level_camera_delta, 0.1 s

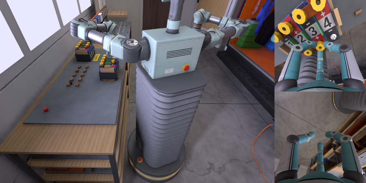R 472 497 1206, 0 100 0, -100 0 -2, 34, tips 0 -25 146, 22 12 147, -22 12 147. L -191 564 1129, 0 100 0, 2 0 100, 21, tips 0 18 146, 16 -10 146, -16 -9 146. Base. Camera 729, 1 64 77, 100 -1 0

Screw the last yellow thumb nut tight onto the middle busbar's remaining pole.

R500500500500500500501t500500500i500501500m499500500 L500500500500579500485t500494498i491507495m509505496 B500500500
